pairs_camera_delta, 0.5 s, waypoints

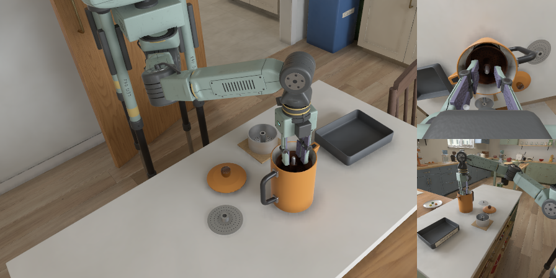R 217 42 965, 12 75 66, -95 28 -15, 32. Base. Camera 854, -12 -74 -66

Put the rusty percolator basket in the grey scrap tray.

position x=+3 y=+26 z=+23 rotation rx=+0.0 ry=+0.0 rz=-0.1 | base forward=+0 left=+0 turn_left=+0.0
